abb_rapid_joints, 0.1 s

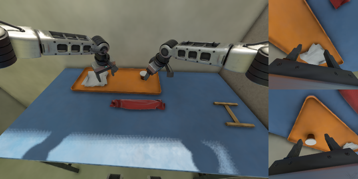R joints 91 21 -104 68 91 -54 1, 616 -73 89, 34 24 -91, -71 69 -8, 76. L joints 100 25 -117 72 -89 67 -94, 590 190 86, 23 12 -97, -62 78 -5, 76. Torso joints 383. Base. Camera 121 4 458, 70 3 -71, 4 -100 0
T_ROB_R: MoveAbsJ [90.8,21.3,-103.7,67.7,90.6,-53.5,1.1], vmax, fine, tool0;
T_ROB_R: g_MoveTo 75.6;
T_ROB_L: MoveAbsJ [99.7,25.3,-117.3,71.6,-88.7,66.6,-94.0], vmax, fine, tool0;
T_ROB_L: g_MoveTo 76.3;
Set_torso [383.1];
Set_base [0.0,0.0,0.0];

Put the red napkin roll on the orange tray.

T_ROB_R: MoveAbsJ [92.4,22.4,-104.8,70.3,93.2,-58.2,-6.0], vmax, fine, tool0;
T_ROB_L: MoveAbsJ [100.2,25.2,-117.2,73.7,-87.5,68.7,-84.1], vmax, fine, tool0;
Set_base [-0.1,0.0,0.0];
